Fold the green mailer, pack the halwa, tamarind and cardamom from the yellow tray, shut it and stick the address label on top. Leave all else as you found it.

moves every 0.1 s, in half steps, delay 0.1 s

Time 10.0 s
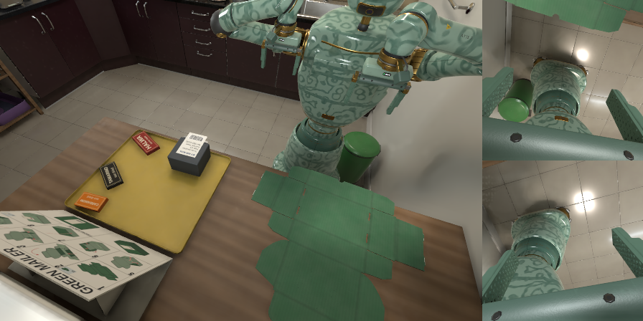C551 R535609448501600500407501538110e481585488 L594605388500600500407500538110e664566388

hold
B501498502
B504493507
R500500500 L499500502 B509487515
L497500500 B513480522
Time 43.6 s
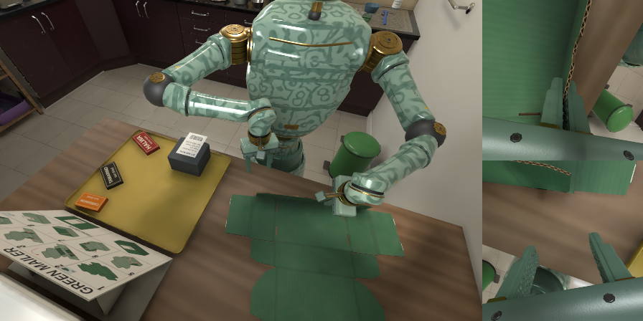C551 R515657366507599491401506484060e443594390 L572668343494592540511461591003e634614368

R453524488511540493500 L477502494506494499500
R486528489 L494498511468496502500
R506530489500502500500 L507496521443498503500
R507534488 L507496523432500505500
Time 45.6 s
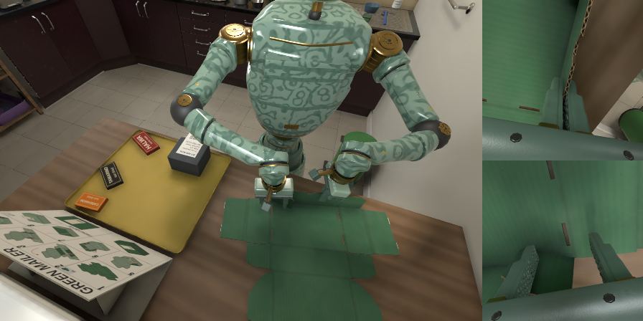C551 R528671339514599499401514509060e462604379 L568667346490599501509500600003e641617372

R440492411494500485500 L503502512470498502500
R455490402489500481500 L503502515463498504500
R467486397483500473500 L502504517459500503500
R477484392477502468500 L502506517456500503500
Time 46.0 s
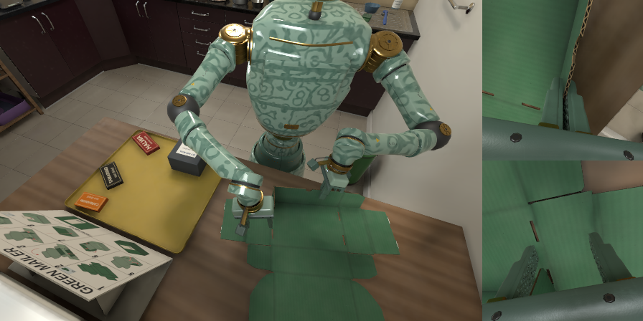C551 R516669320526596494404526508060e459605381 L569667348488597478508523597003e645620375

R482486411477502471500 L500504516462500503500
R492492453487502484500 L500502510480500502500
R498496486494502495500
hold
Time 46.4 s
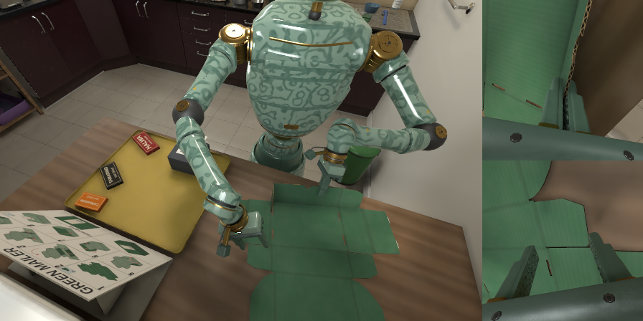C551 R513667305541590484409542505060e462609381 L569668350486590458507543590002e648625380

hold
R498506499 L502478501
R497514497 L500458503
R495518496 L499448502
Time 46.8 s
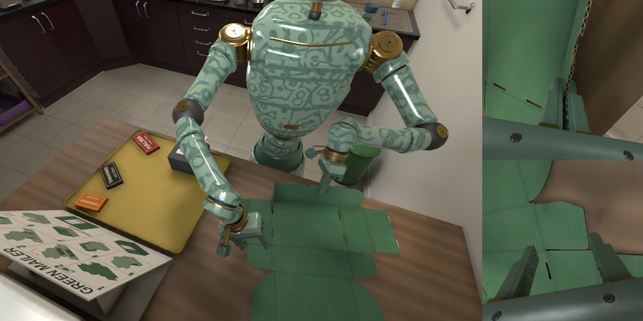C551 R513668305540590483409542505060e461610381 L569665351486590458508543590002e648624379

R500516497498498499500 L499452502
R521508496499498494500 L500470500
R541500497501500493500 L500492500
R537488499499500494500 L500524500
